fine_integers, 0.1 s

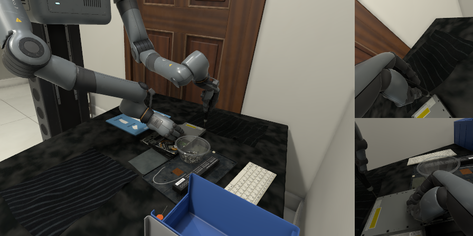R 473 162 533, 25 74 -63, 95 -32 0, 0, tips 17 38 122, 24 50 125, 6 44 71, -13 40 63. L 529 273 623, -6 4 -100, -10 -99 -4, 7, tips 16 -34 123, 24 -57 124, 6 -59 124, -14 -43 56. Base. Camera 883 -468 960, -50 74 -44, 81 59 7
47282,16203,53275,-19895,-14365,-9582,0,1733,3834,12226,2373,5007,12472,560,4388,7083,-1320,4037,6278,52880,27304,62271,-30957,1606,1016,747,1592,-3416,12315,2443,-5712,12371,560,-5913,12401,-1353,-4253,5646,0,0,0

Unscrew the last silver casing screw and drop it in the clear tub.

47286,16164,53035,-19926,-14399,-9573,0,1582,3943,12206,2367,5240,12451,560,4386,7155,-1317,4039,6311,52917,27432,62662,-30574,4559,1220,0,2063,-6919,10619,2348,-3881,11550,560,-3902,11216,-1340,-4239,5664,4,18,3
